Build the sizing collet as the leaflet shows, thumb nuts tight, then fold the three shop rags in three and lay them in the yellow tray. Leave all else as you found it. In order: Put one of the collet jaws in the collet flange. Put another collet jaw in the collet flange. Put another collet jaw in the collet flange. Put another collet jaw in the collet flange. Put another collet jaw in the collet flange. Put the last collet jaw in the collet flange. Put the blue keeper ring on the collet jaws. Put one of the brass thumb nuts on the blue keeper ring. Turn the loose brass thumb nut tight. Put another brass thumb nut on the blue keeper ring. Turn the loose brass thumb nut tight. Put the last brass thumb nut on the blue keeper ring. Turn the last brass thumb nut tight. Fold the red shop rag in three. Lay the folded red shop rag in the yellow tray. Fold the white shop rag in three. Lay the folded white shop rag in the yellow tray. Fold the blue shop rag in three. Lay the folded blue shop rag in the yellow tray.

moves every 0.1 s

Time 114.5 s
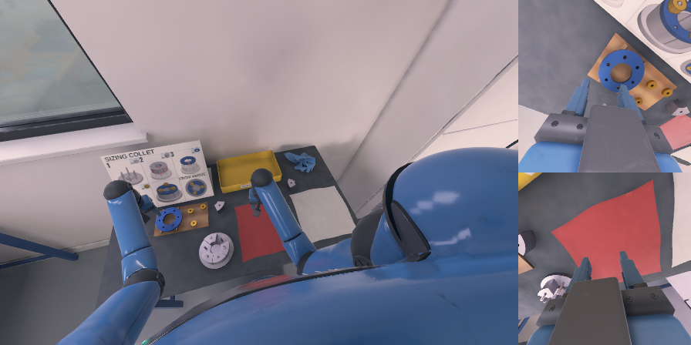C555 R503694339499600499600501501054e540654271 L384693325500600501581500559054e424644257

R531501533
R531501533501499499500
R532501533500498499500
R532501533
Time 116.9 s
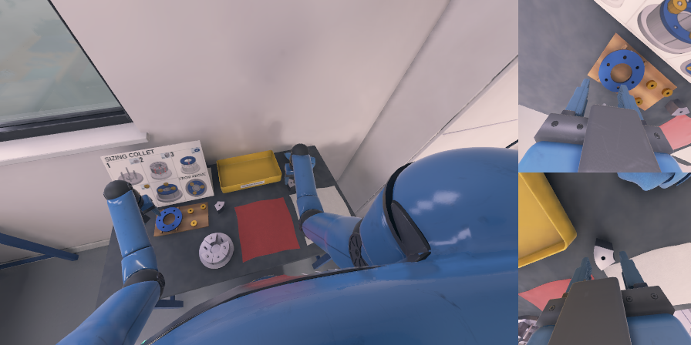C555 R543708381500600500600500506054e544646301 L384693325500600501581500559054e424644257

R500506500
R500505501
R499505500
R499505499
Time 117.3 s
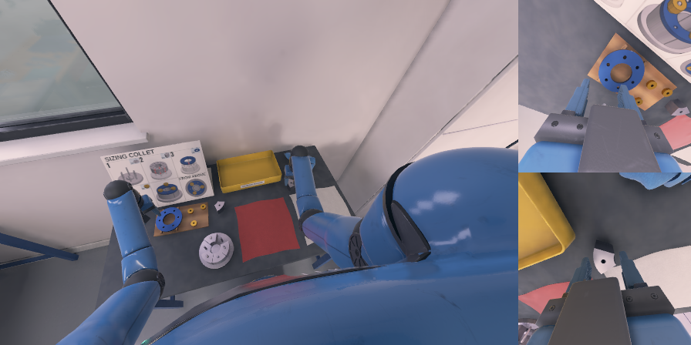C555 R543710381500600500600500506054e544645301 L384693325500600501581500559054e424644257

R500505500
R500504500
hold
hold
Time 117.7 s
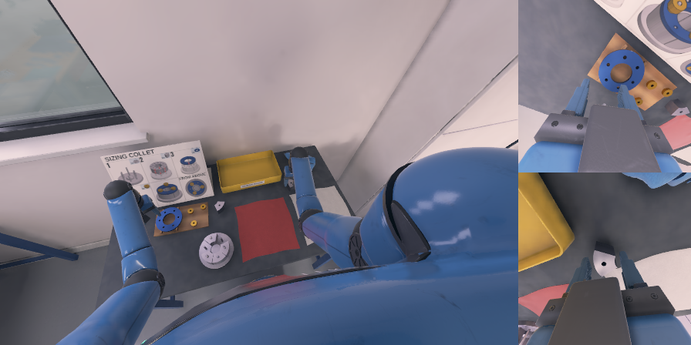C555 R543712381500600500600500506054e544645301 L384693325500600501581500559054e424644257

hold
R500500500500500500460
R500500500500500499460
R500499500500500500460
R500499500500500500460
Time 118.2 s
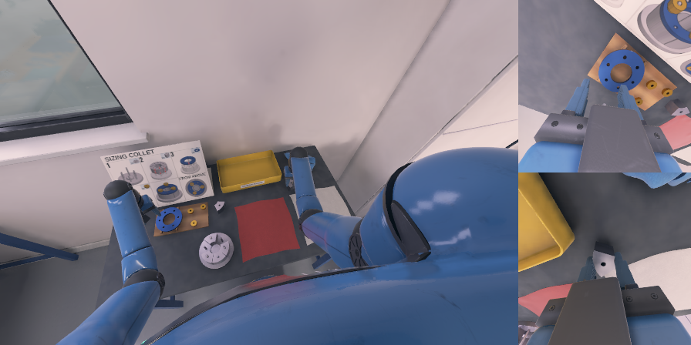C555 R542712381500600500600500506037e544645301 L384693325500600501581500559054e424644257

R500500500500500500490
R501500500500500500490
R501500500500500500490
hold
hold
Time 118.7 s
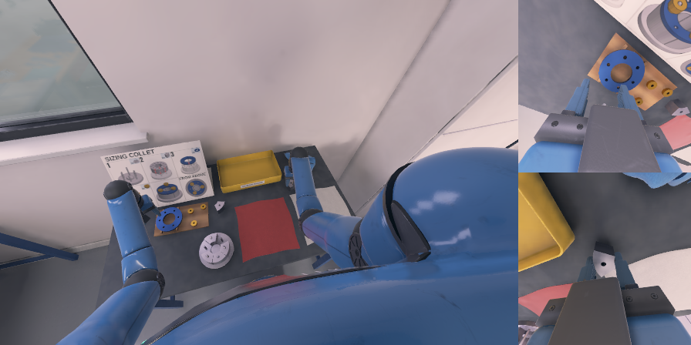C555 R543712381500600500600500507037e544645301 L384693325500600501581500559054e424644257

hold
hold
R500493500
R500484500
R500469500
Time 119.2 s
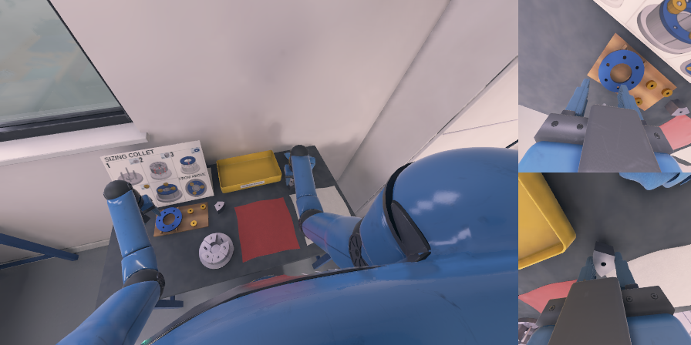C555 R543709381500600500600500506037e544645301 L384693325500600500581500559054e424644256

R498459498
R491457493
R483463486500501500500
R475478479
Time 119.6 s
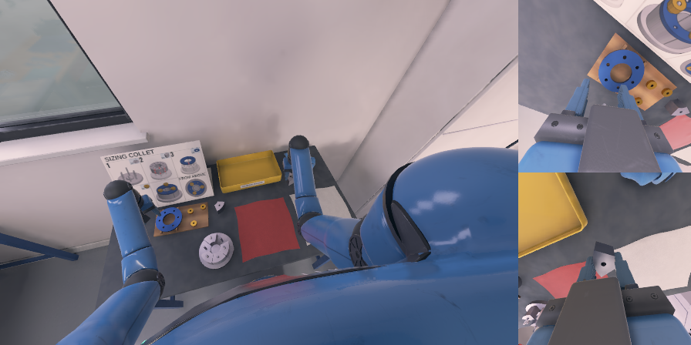C555 R537691376500600500600500506037e543646299 L384693325500600500581500559054e424644256

R468491473500501500500
R465497471500501500500
R464498471500501500500
R464499470500501500500
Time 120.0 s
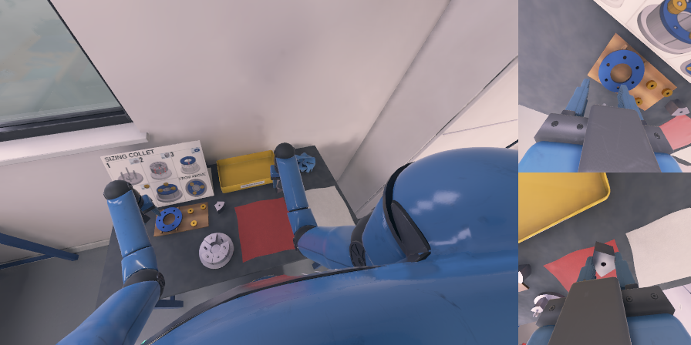C555 R522690364501600500600499504037e539650289 L384693325500600500581500559054e424644256

R465499471
R465498471500501501500
R465498471500502501500
R465498471
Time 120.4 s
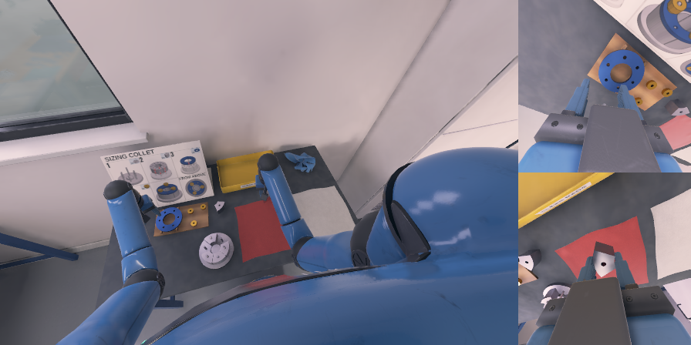C555 R506690351500600501600500502037e537652280 L384693325500600500581500559054e424644256

R465498471499501500500
R465498471
R465498471500501500500
R465498471500502500500
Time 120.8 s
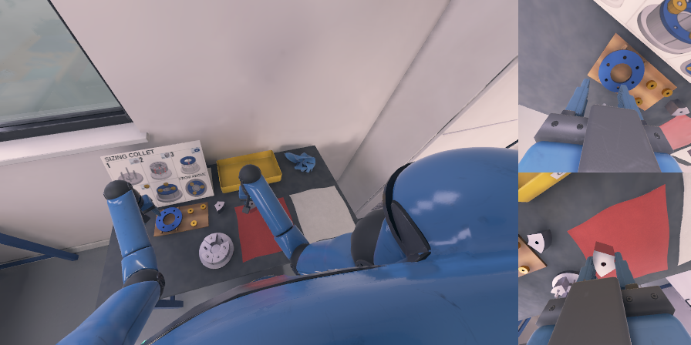C555 R490690338501600500600499500037e535653275 L384693325500600500581500559054e424644256

R465498471
R465498471500501501500
R465498471500501501500
R465498472
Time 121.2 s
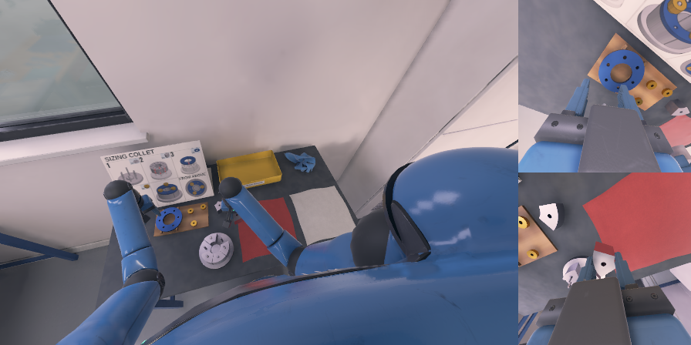C555 R475690325501600500600499499037e532653273 L384693325500600500581500559054e424644256

R465498472500501500500
R464498471500502500500
R464498471
R465498472500501501500
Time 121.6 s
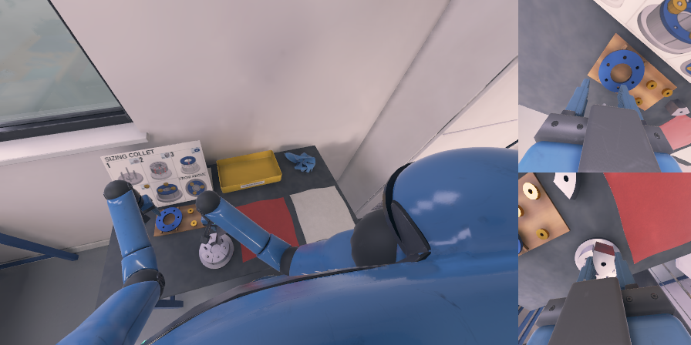C555 R459690312501600501600499497037e526652273 L384693325500600500581500559054e424644256

R465499472
R465502472499501500500
R468506474499501500500
R477508482
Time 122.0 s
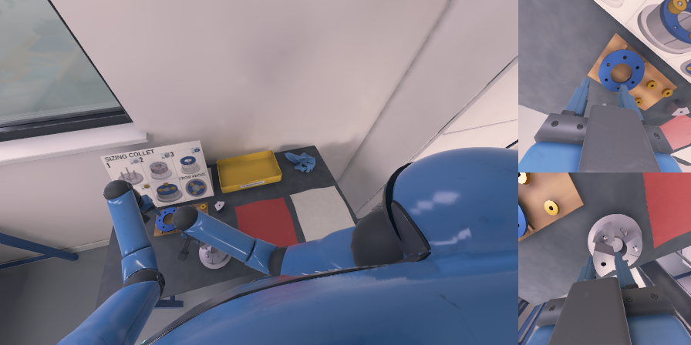C555 R445692300501600500600499495037e518650272 L384693325500600501581500559054e424644257

R487507490
R495504496
hold
R501498500
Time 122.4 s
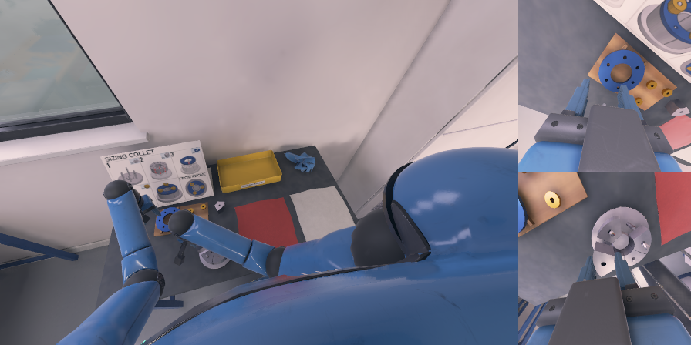C555 R442694299501600500600499495037e516649272 L384693325500600501581500559054e424644256

hold
hold
hold
R501500500
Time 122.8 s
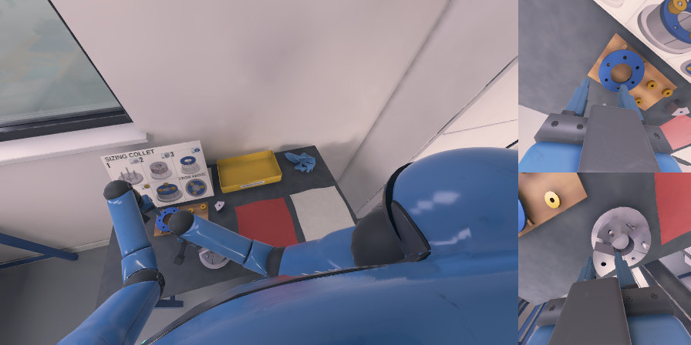C555 R442694299501600500600499495037e516649272 L384693325500600501581500559054e424644257

R501502500500500501500
R501503499
R501503499
R501503499
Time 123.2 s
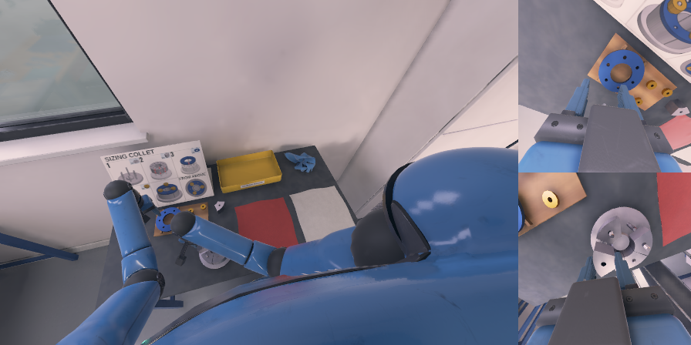C555 R443696298500600500600500495037e517649272 L384693325500600501581500559054e424644256

R500504500
R500504500
R500503500
R501503500
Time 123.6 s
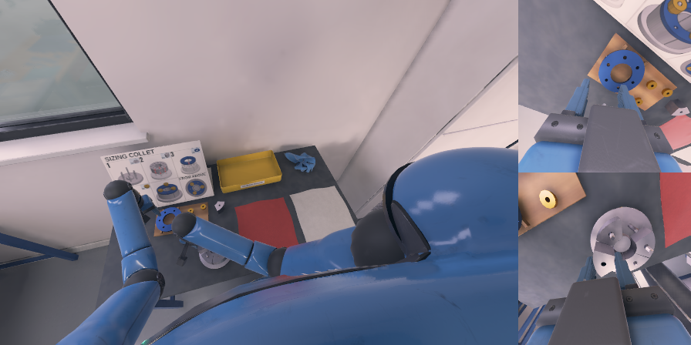C555 R443699299500600500600500495037e517650272 L384693325500600501581500559054e424644256

R501504500
R500504499
R500503499
R500503500
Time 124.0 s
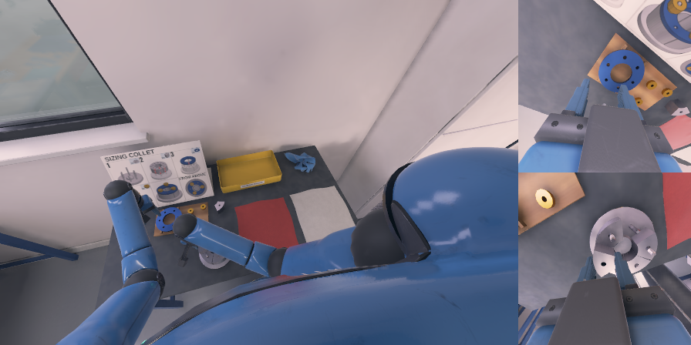C555 R443701298500600500600500495037e518650271 L384693325500600501581500559054e424644257

R500504500
R500504500
R500503500
R500503499
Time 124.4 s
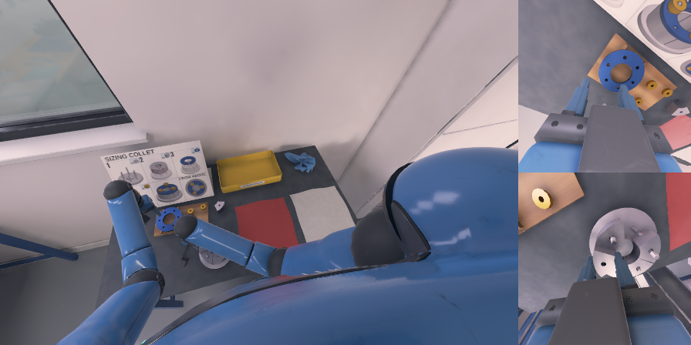C555 R443704299500600500600500495037e518650271 L384693325500600501581500559054e424644256

R501504499
R501503500
R500500500
hold
hold
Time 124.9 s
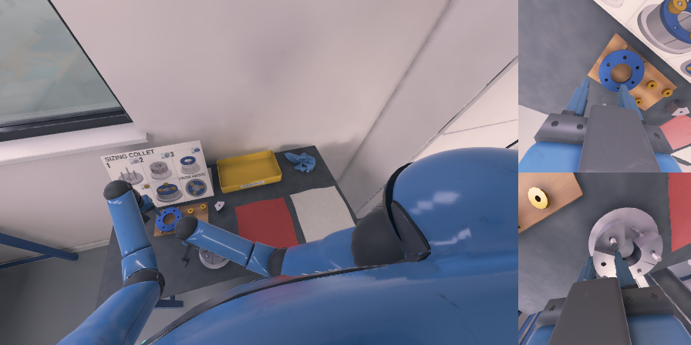C555 R443705298500600500600500495037e518650271 L384693325500600501581500559054e424644257

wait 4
R501498499
hold
hold
R500498500
R500499500500500500517
hold
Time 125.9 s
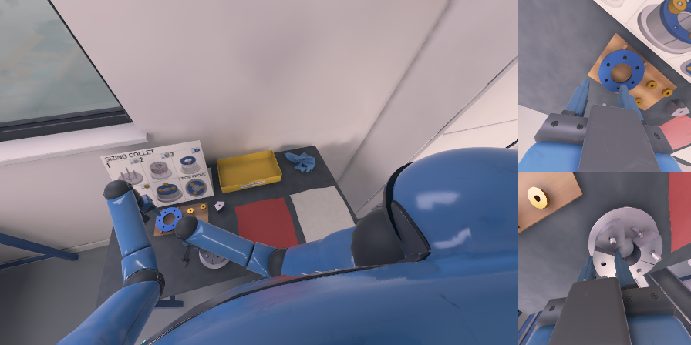C555 R443705298500600500600500495037e518650271 L384693325500600501581500559054e424644257

hold
hold
hold
hold
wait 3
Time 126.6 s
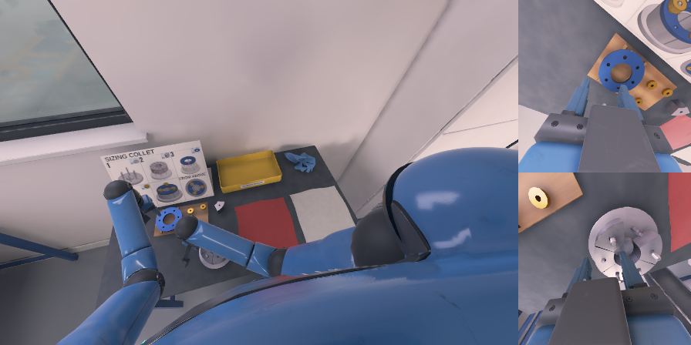C555 R443705298500600500600500495054e518650271 L384693325500600501581500559054e424644257

hold
R500499500
R500494500
R500486501
R501475505500502500500
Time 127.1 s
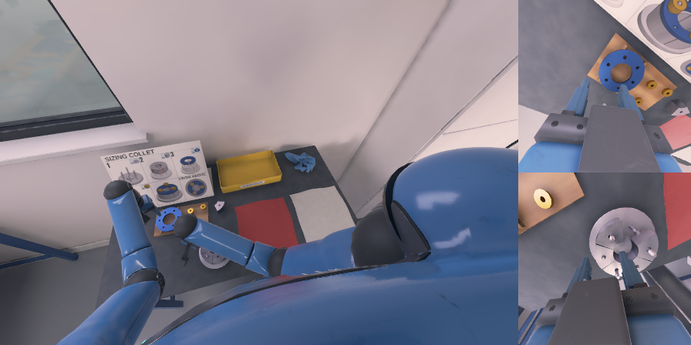C555 R443701299500600500600500495054e518650272 L384693325500600501581500559054e424644257

R502469512500504500500
R504480525500508500500
R506494536500512500500
R507501542500514500500
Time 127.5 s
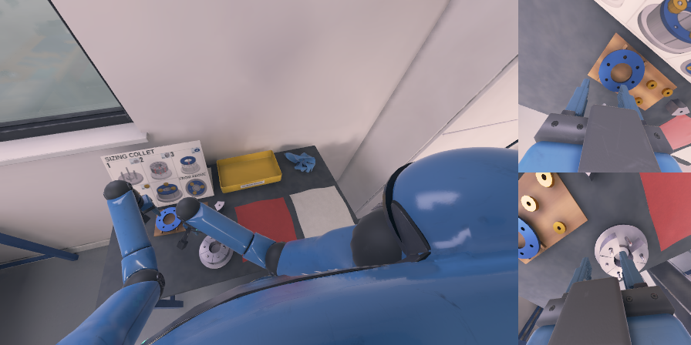C555 R445694312500600500598500480054e516649276 L384693325500600501581500559054e424644257

R507502543501514500500
R507502543501514500500
R507502542500514500500
R506502542500514500500
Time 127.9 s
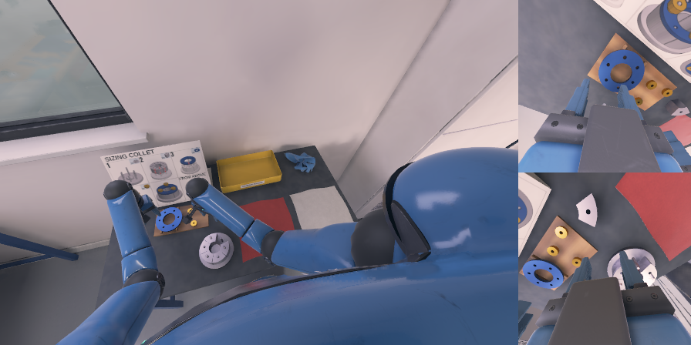C555 R448695331500600500591500459054e513646283 L384693325500600501581500559054e424644257

R507504541501513500500
R506513538501510500500
R505521532500506500500
R504519522
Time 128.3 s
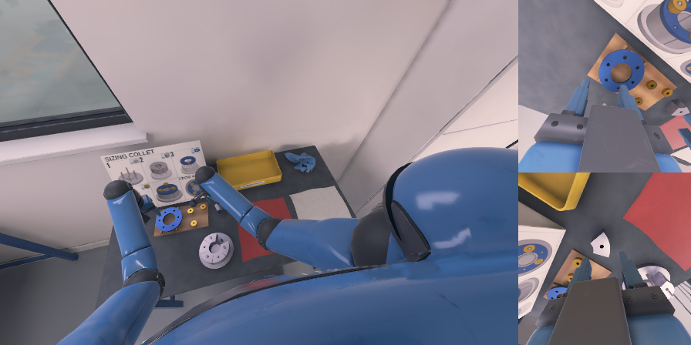C555 R450701346500600499585500448054e510642292 L384693325500600501581500559054e424644256

R502513512
R500506504501500500500
R500501500
hold
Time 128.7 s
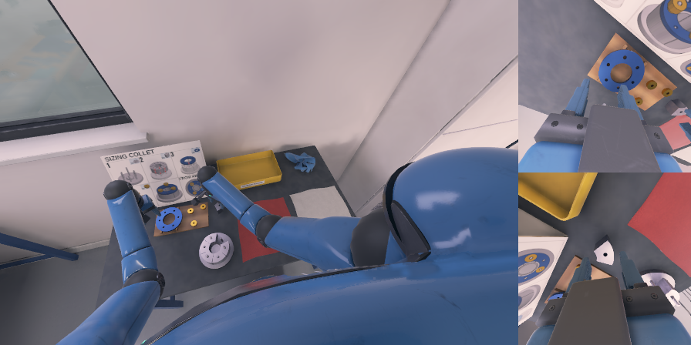C555 R451704349500600500585500448054e509641294 L384693325500600501581500559054e424644257

hold
hold
R500502500
R500504500
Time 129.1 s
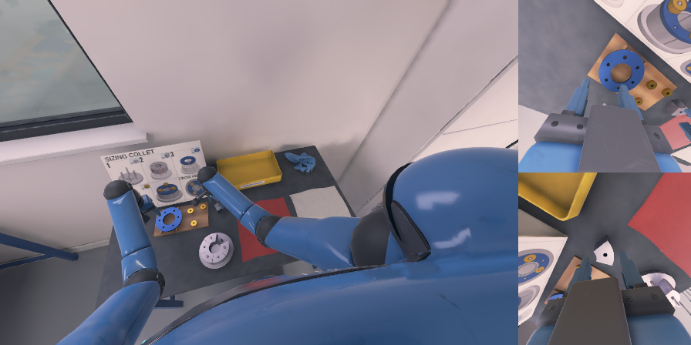C555 R451705348500600500585500448054e510641294 L384693325500600501581500559054e424644256

R500505500
R500505500
R500505500
R500505500
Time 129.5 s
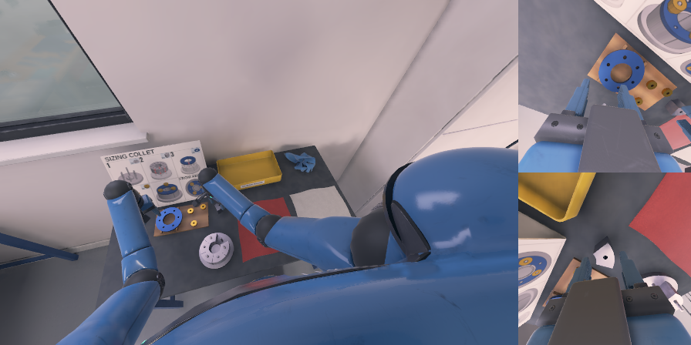C555 R451707349500600500585500448054e509641294 L384693325500600501581500559054e424644257

R500505500
R499505500
R499505500
R500505500
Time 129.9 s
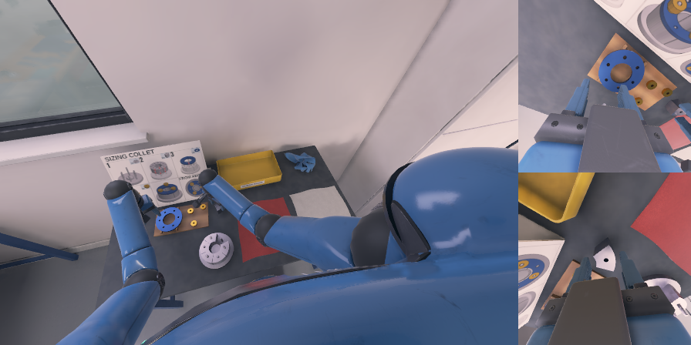C555 R450710349500600500585500448054e509640295 L384693325500600501581500559054e424644257

R500505500
R500505500
R500505500
hold
